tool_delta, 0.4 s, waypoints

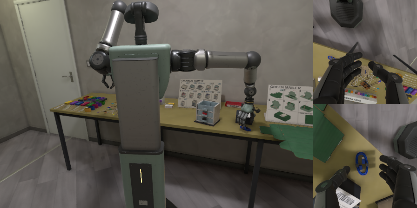R 625 597 1248, 0 100 -1, -92 0 -40, 72, tips 0 -46 145, 23 44 146, 0 44 146, -23 44 146. L -370 324 1418, -1 100 1, -99 -1 11, 15, tips 0 17 144, 23 -15 146, 0 -16 146, -23 -15 146. Base. Camera 659, -1 32 95, 100 4 0

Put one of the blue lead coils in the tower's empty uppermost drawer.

R485500542500500497501t500500500i500500500m500500500r500500500 L500500500500500500501t500500500i500500500m500500500r500499500 B500500500
